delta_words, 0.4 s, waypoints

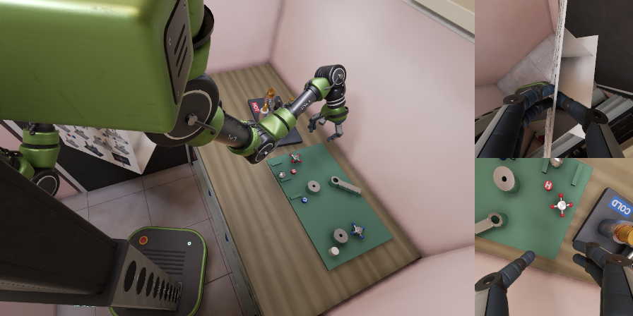R 389 663 589, -1 100 0, -74 -1 67, 57, tips 0 -38 145, 12 37 146, -12 37 147. L -517 599 605, -29 96 -2, 37 13 92, 0, tips 0 7 144, 12 -6 146, -12 -7 146. Base. Camera 1671, 7 82 56, 100 -8 0

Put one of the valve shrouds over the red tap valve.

R right 50 down 28 near 165 ccw 1 tipright 1 open 1t500500500i500500500m500500500 L up 1 tipaway 0t500475485i500523486m500523487 B500500500
